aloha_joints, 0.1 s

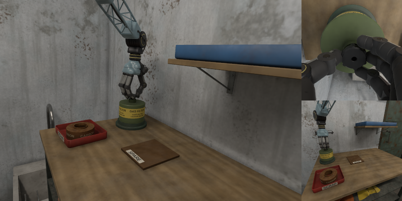R joints 1 59 29 66 -28 62 -150, 883 203 168, -2 0 -100, -100 1 2, 37, tips 0 -27 174, 30 16 174, 0 33 178, -30 17 174. Torso joints 591. Camera 359 -614 379, 60 76 -24, 79 -61 6
[0.015, 1.034, 0.505, 1.152, -0.486, 1.084, -2.625, 0.24, 0.000, -0.027, 0.174, 0.030, 0.016, 0.174, 0.000, 0.033, 0.178, -0.030, 0.017, 0.174, 0.591]

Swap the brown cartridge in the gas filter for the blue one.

[-0.033, 1.004, 0.396, 1.170, -0.386, 1.045, -2.238, 0.14, 0.000, -0.016, 0.172, 0.030, 0.021, 0.176, 0.000, 0.019, 0.176, -0.030, 0.021, 0.176, 0.591]
